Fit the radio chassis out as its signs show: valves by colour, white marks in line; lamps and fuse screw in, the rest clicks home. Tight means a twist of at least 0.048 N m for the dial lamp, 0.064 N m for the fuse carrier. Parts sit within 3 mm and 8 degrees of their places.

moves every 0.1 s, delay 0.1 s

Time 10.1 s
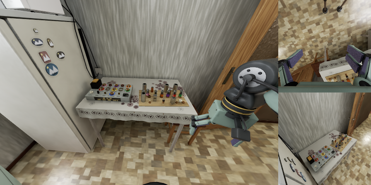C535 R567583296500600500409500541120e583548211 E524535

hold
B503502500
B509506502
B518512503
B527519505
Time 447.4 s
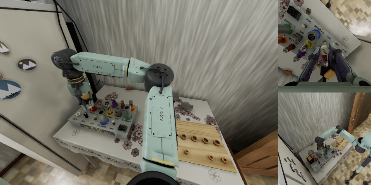C538 R428592342501600499409500458026e515546328 E520538

R450516516501490501500
R453522515501490501500
R457527515501489501500
R470531512501489501500
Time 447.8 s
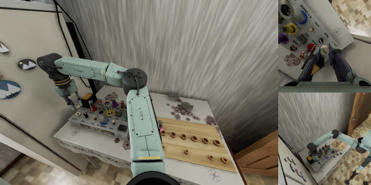C538 R407599348501600499417500444026e493552330 E520538

R484533507501490501500
R495529504501490501500
R500522502500490500500
R501513502500492500500
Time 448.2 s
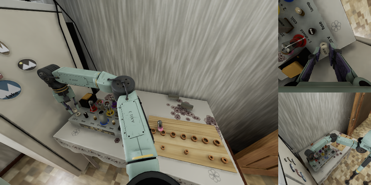C538 R397613351500600500427500432026e485560330 E520538

R501506501500495500500
hold
hold
hold
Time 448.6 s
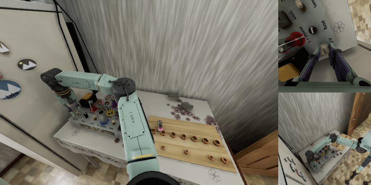C538 R398616352501600500433500426026e485562331 E520538

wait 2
R500501502
R500503503
R500505502
R500507500
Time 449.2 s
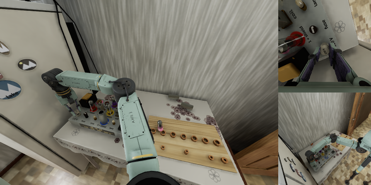C538 R398617353501600500433500426026e485562331 E520538

R500508500
R500509500
R500512500
R500514500
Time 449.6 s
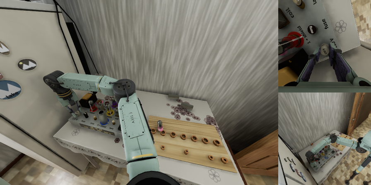C538 R398620353501600500433500426026e485564332 E520538

R500515500
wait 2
R500508500
R500503500499500500510
R500502500500500500508
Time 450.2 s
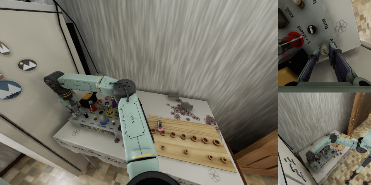C538 R398620353500600500433500426026e485564332 E520538

R500501500500500500500
R500499500
R500498500
R500494500
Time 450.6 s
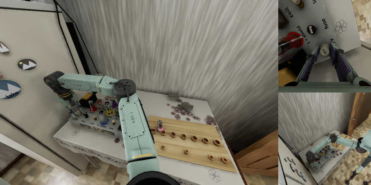C538 R398621353500600500433500426034e485564332 E520538

R501487500500501500500
R505479499500505500500
R512474499500509500508e510482498
R524473498500514500500
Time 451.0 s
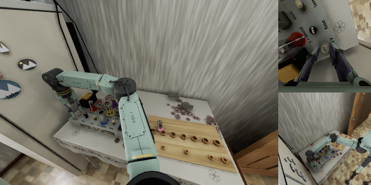C538 R399615352500600500430500428034e486562331 E520538

R536473497500517500500
R544477496499518500500
R548482495499518499500
R551486494499518499500
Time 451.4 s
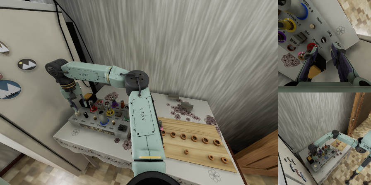C538 R413604351500600500416500446042e501553331 E520538

R552488494500518500500
R552491495499518500500
R552492495499518499500
R552494495499518499500
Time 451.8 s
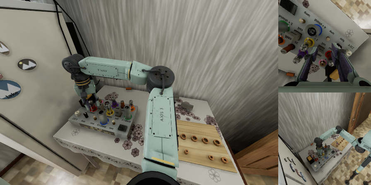C538 R435598348499600500404500471042e523548327 E520538

R552496494499518499500e547505486
R554497494499518499500e548509484
R553498495499518499500e545505480
R553498495499519499500
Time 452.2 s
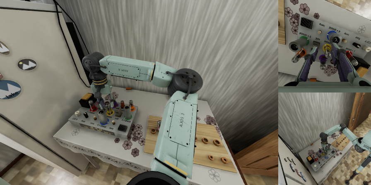C538 R458596346500600500400500498042e543548320 E520538

R552500495498518498500
R552502495496518496500
R554502494495518495500
R552503494495517495500
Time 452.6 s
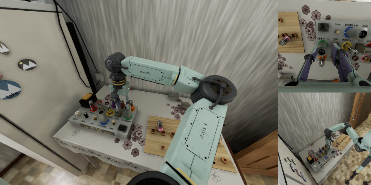C538 R481596343502600497403503526042e561549309 E520538

R552505494495518495500
R552507495496518494500
R553509494496518494500e521498470
R552513494496518494500e519498471
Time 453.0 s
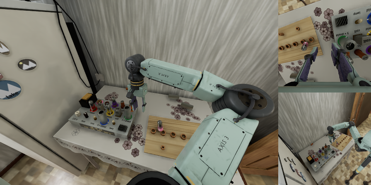C538 R504598340507599489414512550042e573549296 E520538

R549516494496518493500
R542519495497517492500
R532521497497517492500
R519521498497515493500
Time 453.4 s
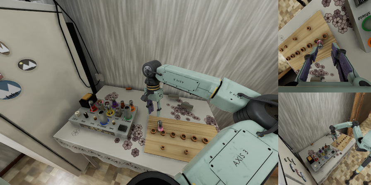C538 R525605338513597481432523570042e580549285 E520538

R508519499498512493500
R502513500498508495500
R500506500498504497500
R500501500499502498500
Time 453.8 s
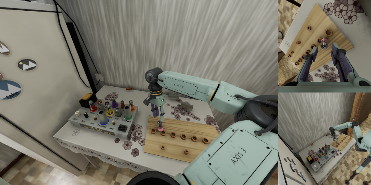C538 R530613337517595474449531580042e580550286 E520538

R500500500
hold
hold
hold
R501507497
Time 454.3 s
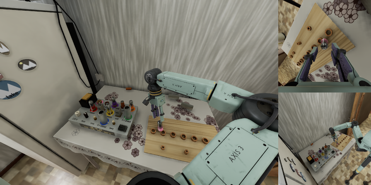C538 R530613337519594473451533581042e579550287 E520538

R503514495
R505519494
R504520494
R504520494
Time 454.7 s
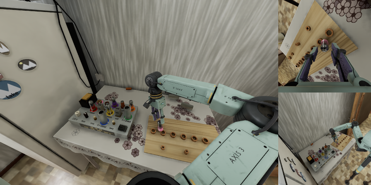C538 R531618335519594473451533581042e581552286 E520538

R503517495
R502513497
R501509498
hold
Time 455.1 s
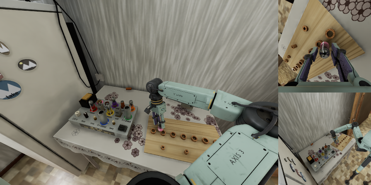C538 R532626333519594473451533581042e583555285 E520538

hold
R501500500500500500476
hold
hold
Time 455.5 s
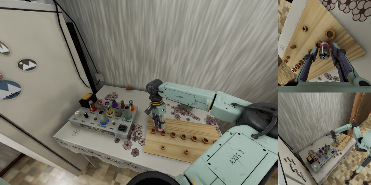C538 R533627333519594473451533581042e583556285 E520538

hold
hold
hold
hold
